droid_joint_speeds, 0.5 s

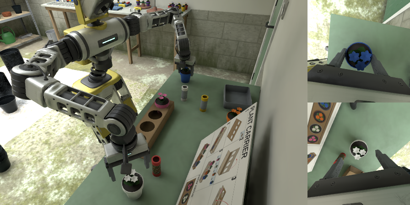R joints 105 44 -116 65 -74 81 -133, 549 -353 138, 0 0 -100, -50 -87 0, 96. L joints 93 77 -110 125 -109 91 -32, 324 373 65, -4 31 -95, 99 12 -1, 71. Torso joints 385. Base. Camera 828 -569 664, -50 61 -62, 79 61 -3

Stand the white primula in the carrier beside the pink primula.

[0.00, 0.00, 0.00, 0.00, 0.00, 0.00, 0.00, 0.13, 0.18, 0.05, 0.19, 0.07, 0.23, 0.27, -0.07, 0.37, 0.000, 0.000, 0.000, 0.000]
